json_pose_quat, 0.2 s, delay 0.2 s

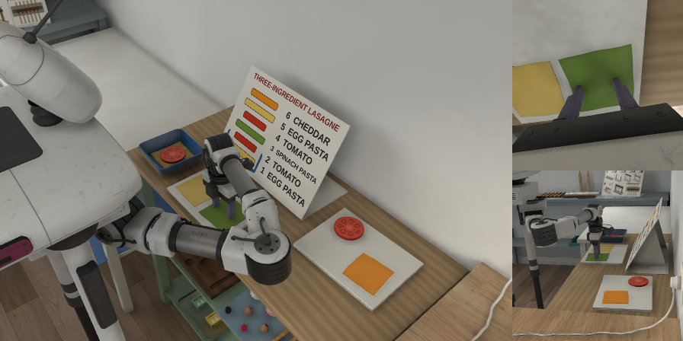R 543 27 876, 0 0 -100, 7 -100 0, 54. Camera 10 -772 1848, 48 59 -65, 78 -63 0
{"arm": {"position": [0.543, 0.027, 0.876], "rotation": [0.001, 0.999, 0.033, 0.000], "gripper": 0.054}}

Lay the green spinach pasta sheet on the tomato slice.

{"arm": {"position": [0.544, 0.027, 0.871], "rotation": [0.000, 0.999, 0.033, 0.001], "gripper": 0.032}}
